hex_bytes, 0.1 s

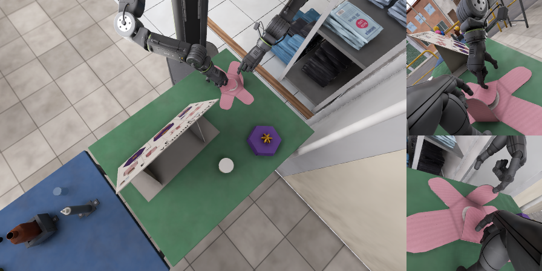R 82 837 517, -2 100 0, 98 2 -21, 45, tips 13 0 101, 13 78 102, 5 36 62, -8 34 55, -18 33 50. L 203 772 555, -10 100 0, 69 7 72, 45, tips 13 0 101, 13 -79 102, 5 -37 62, -8 -33 55, -18 -33 50. Base. Camera 1652, 2 96 29, 100 -2 0

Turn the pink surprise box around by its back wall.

8008008008008008007078008008008008008008008008008008008008008008007D284D7F77FC80380D6FC800800800800800800800800800800800800800800800800800800
